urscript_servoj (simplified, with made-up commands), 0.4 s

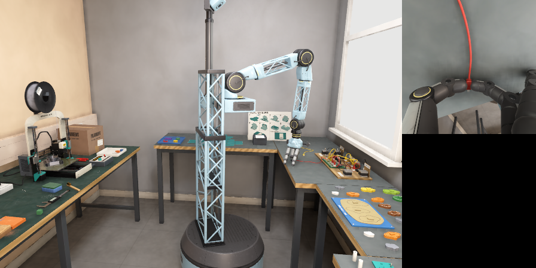R joints 3 66 5 116 62 -4 73, 552 22 3, -1 2 -100, -72 -70 0, 5, tips 0 -16 157, 30 122 160, 0 12 159, -30 117 163. Torso joints 740. Base. Camera -506 -1774 635, 19 96 -21, 98 -19 0
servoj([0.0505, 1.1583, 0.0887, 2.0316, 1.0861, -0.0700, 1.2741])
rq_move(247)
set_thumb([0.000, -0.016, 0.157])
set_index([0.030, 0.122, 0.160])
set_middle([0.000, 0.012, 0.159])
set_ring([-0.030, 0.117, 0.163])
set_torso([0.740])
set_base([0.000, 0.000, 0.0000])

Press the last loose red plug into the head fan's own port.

servoj([0.0593, 1.1597, 0.0965, 2.0307, 1.0819, -0.0743, 1.2718])
rq_move(255)
set_thumb([0.000, -0.010, 0.154])
set_index([0.030, 0.113, 0.166])
set_middle([0.000, 0.002, 0.154])
set_ring([-0.030, 0.106, 0.170])
set_base([0.000, 0.000, -0.0003])
